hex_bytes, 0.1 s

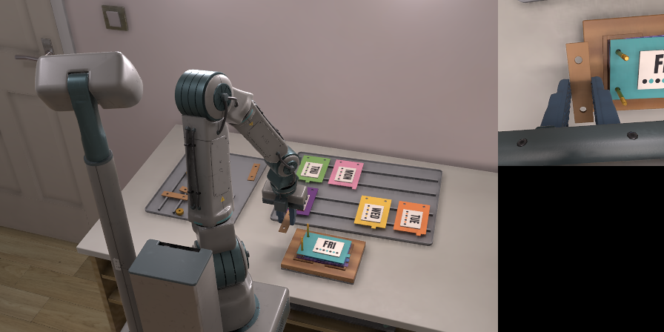R 27 1171 1337, 3 99 13, 94 1 -33, 22. Base. Camera 1285, -4 59 80, 100 6 0

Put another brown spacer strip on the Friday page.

7FB80E80280B802804D48800800800
